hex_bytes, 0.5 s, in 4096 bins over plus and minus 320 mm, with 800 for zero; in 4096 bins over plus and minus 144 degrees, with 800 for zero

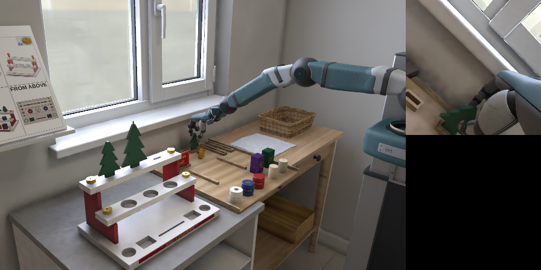R -15 551 1470, -19 97 16, -73 -25 63, 13, tips 15 27 125, 15 67 125, 7 43 74. Base. Camera 1439, 1 35 94, 100 -3 0

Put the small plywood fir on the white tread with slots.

7FF7F883085A802801E148008138008027F4800800800800800800800
